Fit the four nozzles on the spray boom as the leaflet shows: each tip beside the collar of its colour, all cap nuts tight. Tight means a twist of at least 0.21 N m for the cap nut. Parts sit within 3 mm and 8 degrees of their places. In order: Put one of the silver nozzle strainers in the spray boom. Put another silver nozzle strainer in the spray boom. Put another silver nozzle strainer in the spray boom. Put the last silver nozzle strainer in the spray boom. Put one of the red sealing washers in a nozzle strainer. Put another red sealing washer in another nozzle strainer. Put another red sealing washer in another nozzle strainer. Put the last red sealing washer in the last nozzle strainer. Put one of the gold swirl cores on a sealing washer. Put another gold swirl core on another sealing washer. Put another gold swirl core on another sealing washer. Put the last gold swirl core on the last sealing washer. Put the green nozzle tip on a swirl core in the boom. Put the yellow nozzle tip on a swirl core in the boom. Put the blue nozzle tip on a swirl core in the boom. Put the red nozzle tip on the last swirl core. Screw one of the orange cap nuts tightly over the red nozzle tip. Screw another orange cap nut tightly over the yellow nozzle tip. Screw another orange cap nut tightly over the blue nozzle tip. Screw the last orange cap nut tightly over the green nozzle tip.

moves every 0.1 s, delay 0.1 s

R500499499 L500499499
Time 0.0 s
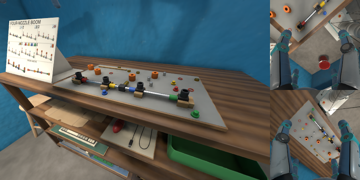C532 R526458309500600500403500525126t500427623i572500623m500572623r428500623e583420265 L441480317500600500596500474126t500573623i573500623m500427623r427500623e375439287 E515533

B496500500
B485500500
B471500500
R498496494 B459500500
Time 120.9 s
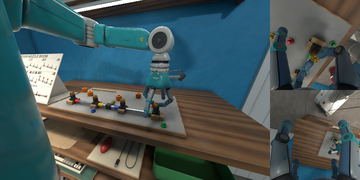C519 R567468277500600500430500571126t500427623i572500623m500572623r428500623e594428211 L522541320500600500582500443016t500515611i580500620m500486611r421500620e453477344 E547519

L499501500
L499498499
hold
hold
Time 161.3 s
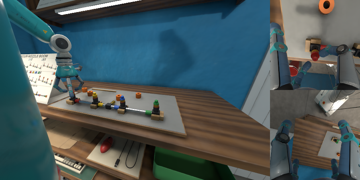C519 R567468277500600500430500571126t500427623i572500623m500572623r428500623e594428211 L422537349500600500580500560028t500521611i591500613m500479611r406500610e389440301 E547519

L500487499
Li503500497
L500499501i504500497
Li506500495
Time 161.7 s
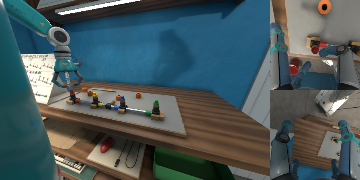C519 R567468277500600500430500571126t500427623i572500623m500572623r428500623e594428211 L422533349500600500580500560028t500521611i590500614m500479611r404500609e389438298 E547519

Lt500503503i504500496m500497503r501500501
L499499499t500514510i497500502m500486510r507500506
Lt500529514i486500509m500467514r516500511
Lt500541511i481500512m500455510r521500513
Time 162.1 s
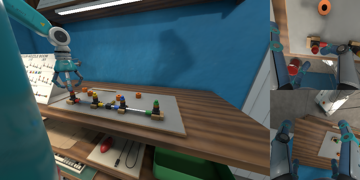C519 R567468277500600500430500571126t500427623i572500623m500572623r428500623e594428211 L422533349500600500580500560042t500528617i592500612m500472617r407500611e389438298 E547519

Lt500538504i483500510m500464504r518500511
Lt500526499m500476498r511500506
Lt500512497
hold
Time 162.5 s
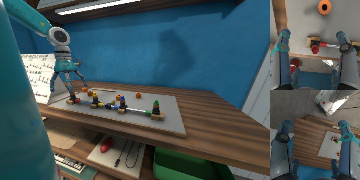C519 R567468277500600500430500571126t500427623i572500623m500572623r428500623e594428211 L422533349500600500580500560126t500570624i575500623m500431624r426500623e389438298 E547519

Li498500500m500499499r502500500
L499494504t500491500i490500500m500509500r510500500
L498487511t500487500i488500500m500511500r512500500
L496487522i489500500m500511500r511500500
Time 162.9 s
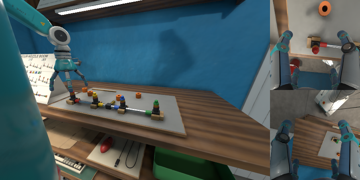C519 R567468277500600500430500571126t500427623i572500623m500572623r428500623e594428211 L421531350500600500580500560121t500568624i568500624m500433624r432500624e389438298 E547519

L493493533t500492499i490500499m500510499r510500499
L491497540t500494500i489500500m500510500r510500500
L491499542t500495500i489500500m500511500r511500500
L491500542t500495500i488500500m500512500r511500500
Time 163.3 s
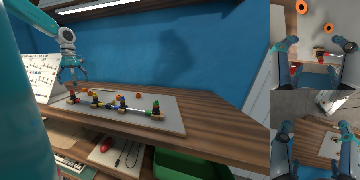C519 R567468277500600500430500571126t500427623i572500623m500572623r428500623e594428211 L418528365500600500580500560097t500556623i555500623m500446623r445500623e390442304 E547519

L491502541t500494500i489500500m500511500r511500500
L491507540501501501500t500493500i488500500m500511500r511500500
L492512539t500492500i488500500m500512500r512500500
L494516531t500492500i488500500m500512500r512500500
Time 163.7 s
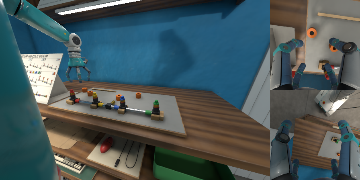C519 R567468277500600500430500571126t500427623i572500623m500572623r428500623e594428211 L414531383500600500581500559077t500549623i542500623m500458623r458500624e395450315 E547519

L496520520t500492500i488500500m500512500r512500500
L497516510t500488500i494500500m500506500r506500500
Lt500488500i494500500m500506500r506500500
Lt500488500r504500500
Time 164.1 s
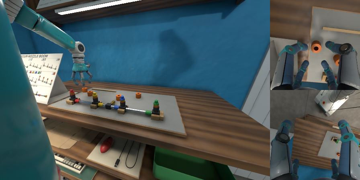C519 R567468277500600500430500571126t500427623i572500623m500572623r428500623e594428211 L413539390500600500581500559055t500538623i531500623m500470624r469500624e400458323 E547519

Lt500498500i494500499m500506499r506500499
Lt500499500i498500500m500501500r502500500
L501504499t500498499i497500499m500502499r503500499
L503512499t500493499i494500498m500506498r507500498
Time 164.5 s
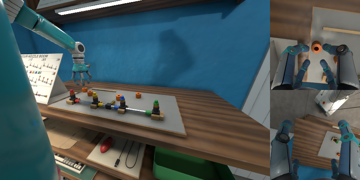C519 R567468277500600500430500571126t500427623i572500623m500572623r428500623e594428211 L413539390500600500581500559044t500532623i526500623m500474623r473500623e400458323 E547519

L503518498t500496500i501500500m500499500r499500500
L501518499t500498499i497500499m500503499r503500499
L500515499t500501501i504500501m500496501r496500501
L499510500
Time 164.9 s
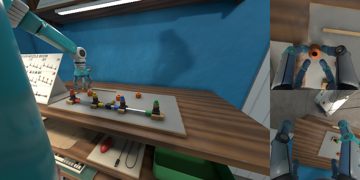C519 R567468277500600500430500571126t500427623i572500623m500572623r428500623e594428211 L414546390500600500581500559038t500527622i524500622m500476622r476500622e401460325 E547519

L499506500m500497501
hold
hold
hold
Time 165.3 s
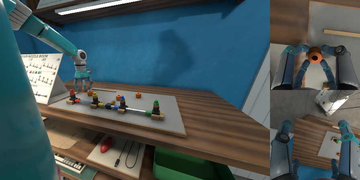C519 R567468277500600500430500571126t500427623i572500623m500572623r428500623e594428211 L414549390500600500581500559041t500528623i527500623m500473623r473500623e401462326 E547519

Lt500494500i496500500m500505500r505500500
hold
Lt500494500i495500500m500505500r505500500
Lt500494500i495500500m500505500r505500500
Lt500494500i495500500m500505500r505500500
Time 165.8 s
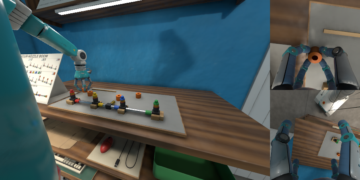C519 R567468277500600500430500571126t500427623i572500623m500572623r428500623e594428211 L414549390500600500581500559031t500522624i523500623m500477623r477500623e401462326 E547519

Lt500494500i495500500m500505500r505500500
Lt500499499i499500500m500501499r505500500
Lt500493496i491500496m500510495r509500496
Lt500484491i480500489m500522488r520500489
Lt500477486i470500481m500531480r529500480
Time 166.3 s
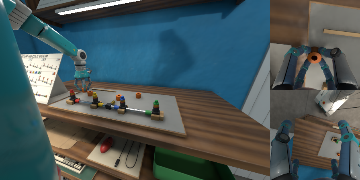C519 R567468277500600500430500571126t500427623i572500623m500572623r428500623e594428211 L414549390500600500581500559027t500519624i521500623m500479623r481500624e401462326 E547519

L500497499t500477486i470500481m500531480r530500480
L500491498500496500500r529500481
L500483497500492500500t500478487
L501475494500489500500
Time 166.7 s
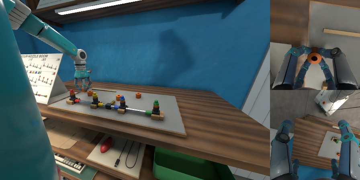C519 R567468277500600500430500571126t500427623i572500623m500572623r428500623e594428211 L414548390500600500579500561023t500517623i519500622m500480622r482500622e401461325 E547519

L502471488500486500500
L504471479500485500500
L506474470500485499500
L507478464500485499500
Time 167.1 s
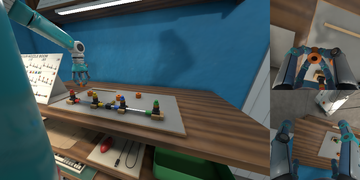C519 R567468277500600500430500571126t500427623i572500623m500572623r428500623e594428211 L415537385500600500566500575023t500517623i519500622m500480622r482500622e397454320 E547519

L507483462500485500500e485481473
L508488461500485500500
L509492460500485499500
L508494459499485499500
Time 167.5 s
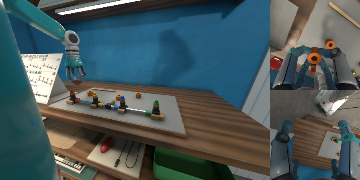C519 R567468277500600500430500571126t500427623i572500623m500572623r428500623e594428211 L419529369500600501548500588023t500517623i519500622m500480622r482500622e391445308 E547519

L508495460499486499500
L507497465500488500500
L505498473500491500500
L503498485
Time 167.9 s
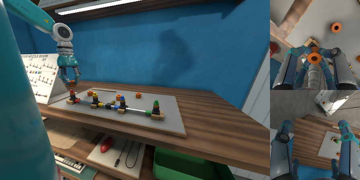C519 R567468277500600500430500571126t500427623i572500623m500572623r428500623e594428211 L422528352500600500529500596023t500517623i519500622m500480622r482500622e389438298 E547519

L501499495499498500500
hold
hold
L499499500
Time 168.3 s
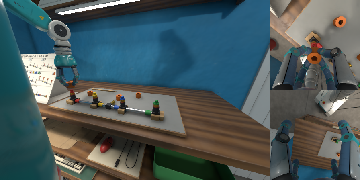C519 R567468277500600500430500571126t500427623i572500623m500572623r428500623e594428211 L423528349500600500525500597023t500517623i519500622m500480622r482500622e389437296 E547519

L497500501
L496502502
L497503503
L498503502
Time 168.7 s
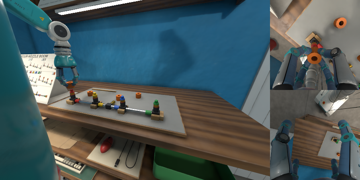C519 R567468277500600500430500571126t500427623i572500623m500572623r428500623e594428211 L422528349500600500525500597023t500517623i519500622m500480622r482500622e389437296 E547519

L499504500
L499504499
L500504499
L500504500
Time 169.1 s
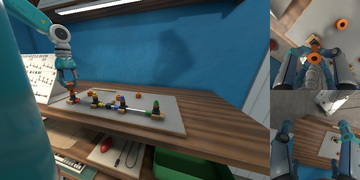C519 R567468277500600500430500571126t500427623i572500623m500572623r428500623e594428211 L422530350500600500525500597023t500517623i519500622m500480622r482500622e389437297 E547519

L500504500
L499504500
L499504499
L500504499m501530481r529499480
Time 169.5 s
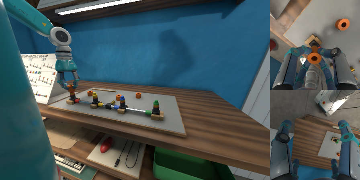C519 R567468277500600500430500571126t500427623i572500623m500572623r428500623e594428211 L422533350500600500525500597023t500517623i519500622m500480622r482500622e390438299 E547519

L500504499
L500505500
L499505500
L499504500
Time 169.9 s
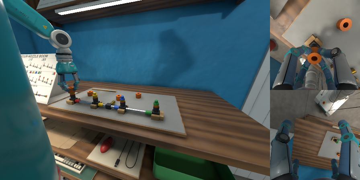C519 R567468277500600500430500571126t500427623i572500623m500572623r428500623e594428211 L422535350500600500525500597023t500517623i519500622m500480622r482500622e390439300 E547519

L500503499
L500503499
L499503500t500479488i470499481m501530482
L499502500i470499481m501530482
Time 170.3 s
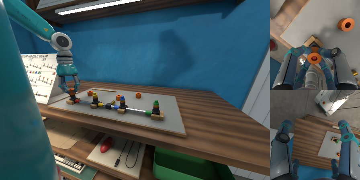C519 R567468277500600500430500571126t500427623i572500623m500572623r428500623e594428211 L422537350500600500525500597023t500517623i519500622m500480622r482500622e390439301 E547519

L500501500i470499481m501530482
Li471499481m501530482
Li470499481m501530482r529499481
L500499500i470499481m501530482r529499481
Li470499481m501530482r529499481
Li470499481m501530482r529499481
Li470499481m501530482r529499481
